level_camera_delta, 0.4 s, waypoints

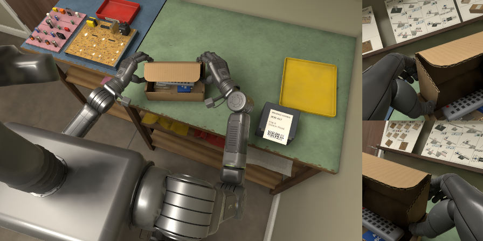R 20 734 559, -52 65 56, -7 -68 73, 55, tips 15 12 125, 21 81 126, 4 82 125, -13 83 121, -27 85 109. L -179 734 573, 59 64 49, -17 70 -70, 50, tips 15 -14 124, 22 -80 126, 4 -79 125, -12 -80 122, -28 -82 109. Base. Camera 1621, -7 90 43, 100 7 0

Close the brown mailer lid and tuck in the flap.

R525465495496501495503t502499499i500501499m500500500r500500500 L501501500500500500497t501499501i500504500r500500500l500501500 B500500500
